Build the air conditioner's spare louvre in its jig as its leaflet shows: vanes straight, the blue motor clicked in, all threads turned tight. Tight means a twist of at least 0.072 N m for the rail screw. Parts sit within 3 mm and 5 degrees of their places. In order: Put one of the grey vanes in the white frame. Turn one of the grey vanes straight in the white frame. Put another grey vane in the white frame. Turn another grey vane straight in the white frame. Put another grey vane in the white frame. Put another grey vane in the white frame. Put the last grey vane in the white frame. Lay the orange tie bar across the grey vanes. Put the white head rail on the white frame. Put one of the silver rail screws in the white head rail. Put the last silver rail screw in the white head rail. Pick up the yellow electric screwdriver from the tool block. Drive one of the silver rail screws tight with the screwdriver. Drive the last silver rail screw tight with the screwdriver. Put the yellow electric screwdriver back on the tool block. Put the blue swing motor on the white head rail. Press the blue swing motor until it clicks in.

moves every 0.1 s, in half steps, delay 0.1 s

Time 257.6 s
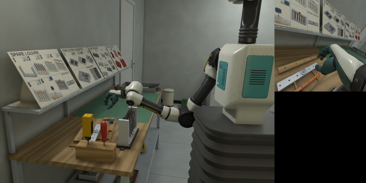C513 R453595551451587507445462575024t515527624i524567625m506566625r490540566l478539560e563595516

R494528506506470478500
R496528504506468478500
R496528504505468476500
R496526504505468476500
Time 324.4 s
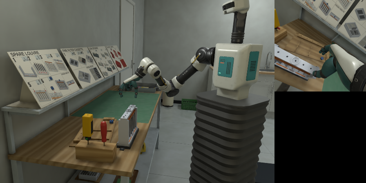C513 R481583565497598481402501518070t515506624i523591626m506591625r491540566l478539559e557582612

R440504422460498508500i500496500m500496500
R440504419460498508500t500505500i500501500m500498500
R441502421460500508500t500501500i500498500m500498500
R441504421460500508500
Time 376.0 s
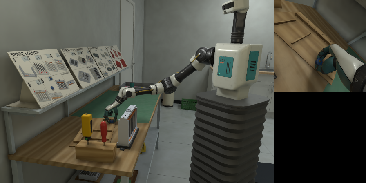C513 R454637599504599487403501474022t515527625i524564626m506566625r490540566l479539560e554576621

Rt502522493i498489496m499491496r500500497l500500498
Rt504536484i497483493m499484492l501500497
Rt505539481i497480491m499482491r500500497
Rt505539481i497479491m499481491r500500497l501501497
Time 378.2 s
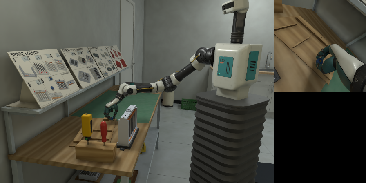C513 R455627595504599487403500474016t515534623i526561625m505567626r491540559l481535560e556573626

R532418426503496503500
R537420420
R539422419500496503500
R540422420500496503500
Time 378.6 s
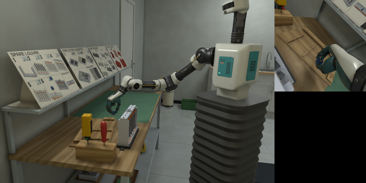C513 R462611580502599488404498472016t515534623i526561625m505567626r491540559l481535560e557574627

R541424425501496504500
R546422423500498506500
R550426425498498504500
R554432426498498504500
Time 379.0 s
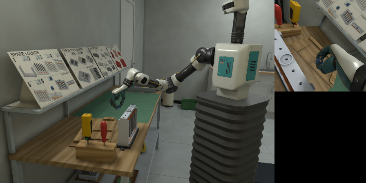C513 R470596565498599488405495470016t515534623i526561625m505567626r491540559l481535560e557578621

R555440431498496504500
R558454436
R554466446499498501500
R546476456499498501500
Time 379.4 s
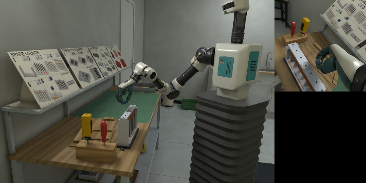C513 R481587552496599487405492469016t515534623i526561625m505567626r491540559l481535560e558585608

R538482467499498501500
R526488478
R517492486
R510494493
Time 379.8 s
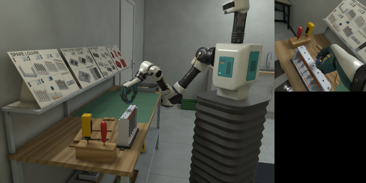C513 R487584547495599486406491468016t515534623i526561625m505567626r491540559l481535560e561589600

hold
hold
R503498497
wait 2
R501498499499500501500
hold
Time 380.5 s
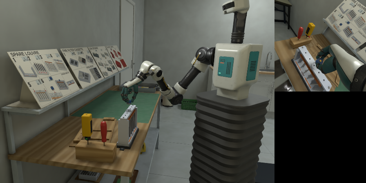C513 R487584547495599486406491468016t515534623i526561625m505567626r491540559l481535560e561590600

R501496499
hold
hold
hold
R503520497501500499500
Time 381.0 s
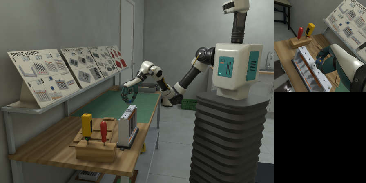C513 R487584547495599486406491468016t515534623i526561625m505567626r491540559l481535560e561590600

R503544500500498497500
R503548500
R501534501
R501524499
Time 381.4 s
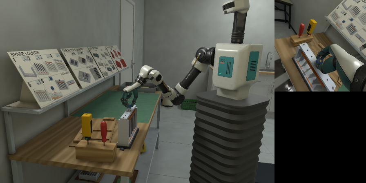C513 R487593547497599486406492467016t515534623i526561625m505567626r491540559l481535560e565591602

R503520497
R503516497
R503518497
R501524499
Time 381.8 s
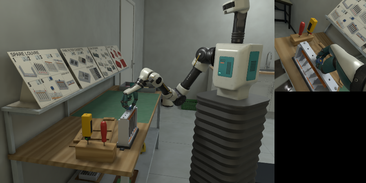C513 R487595547495599485406491468015t515534623i526561625m505568626r491540559l481535560e567592602

R501530499
R502536496
R502540496
R502538496
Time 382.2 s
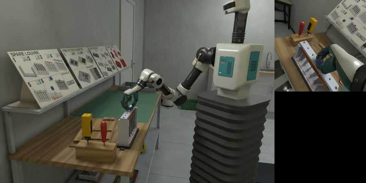C513 R487596548494599485406489468015t515535623i526560625m505568625r491540559l481535560e568593603

hold
hold
R500528494
R500520494
R500512494
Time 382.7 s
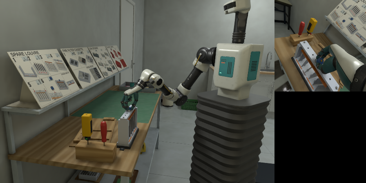C513 R487596548494599485406489468015t515535623i526560625m504569625r491540559l481535560e568593603

R502504496
R502496496
R502492496
R502490496
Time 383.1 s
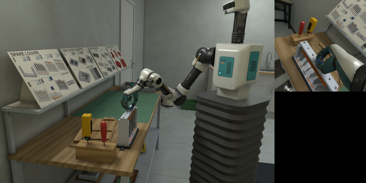C513 R487595548496599485406491468015t515535623i526561625m505569626r491540559l481535560e567592603

hold
hold
hold
hold
